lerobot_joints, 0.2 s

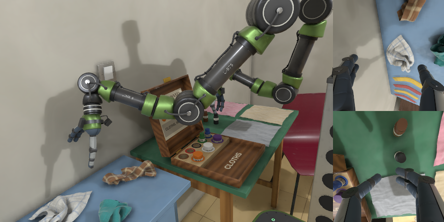R joints -9 8 107 42 -107 109, 484 -86 886, 0 0 -100, 9 -100 0, 31, tips 0 -25 146, 12 24 146, -12 23 147. L joints 41 37 77 -30 -115 -46, 532 686 973, 33 34 -88, -94 6 -33, 126, tips 0 75 145, 12 -74 147, -12 -74 147. Torso joints 625. Base. Camera -220 948 1357, 69 -63 -34, -70 -71 -10
{"right_j1.pos": -8.7, "right_j2.pos": 7.6, "right_j3.pos": 107.2, "right_j4.pos": 42.4, "right_j5.pos": -106.5, "right_j6.pos": 109.1, "right_grip.pos": 25, "right_thumb_x.pos": 0.0, "right_thumb_y.pos": -24.5, "right_thumb_z.pos": 145.6, "right_index_x.pos": 11.5, "right_index_y.pos": 23.6, "right_index_z.pos": 146.5, "right_middle_x.pos": -11.5, "right_middle_y.pos": 23.5, "right_middle_z.pos": 146.7, "left_j1.pos": 40.9, "left_j2.pos": 37.0, "left_j3.pos": 76.9, "left_j4.pos": -30.2, "left_j5.pos": -114.6, "left_j6.pos": -46.5, "left_grip.pos": 100, "left_thumb_x.pos": 0.0, "left_thumb_y.pos": 75.2, "left_thumb_z.pos": 145.4, "left_index_x.pos": 11.5, "left_index_y.pos": -74.1, "left_index_z.pos": 146.5, "left_middle_x.pos": -11.5, "left_middle_y.pos": -74.1, "left_middle_z.pos": 146.5, "t1.pos": 625.0, "forward.pos": 0.0, "left.pos": 0.0, "turn_left.pos": 0.0}

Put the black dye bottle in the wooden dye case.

{"right_j1.pos": -5.5, "right_j2.pos": 9.8, "right_j3.pos": 102.7, "right_j4.pos": 42.1, "right_j5.pos": -106.8, "right_j6.pos": 105.1, "right_grip.pos": 24, "right_thumb_x.pos": 0.0, "right_thumb_y.pos": -24.3, "right_thumb_z.pos": 145.5, "right_index_x.pos": 11.5, "right_index_y.pos": 23.1, "right_index_z.pos": 146.4, "right_middle_x.pos": -11.5, "right_middle_y.pos": 23.3, "right_middle_z.pos": 146.9, "left_j1.pos": 40.9, "left_j2.pos": 37.0, "left_j3.pos": 77.0, "left_j4.pos": -30.2, "left_j5.pos": -114.6, "left_j6.pos": -46.5, "left_grip.pos": 100, "left_thumb_x.pos": 0.0, "left_thumb_y.pos": 75.2, "left_thumb_z.pos": 145.4, "left_index_x.pos": 11.5, "left_index_y.pos": -74.1, "left_index_z.pos": 146.5, "left_middle_x.pos": -11.5, "left_middle_y.pos": -74.1, "left_middle_z.pos": 146.5, "t1.pos": 625.0, "forward.pos": 0.0, "left.pos": 0.0, "turn_left.pos": 0.0}
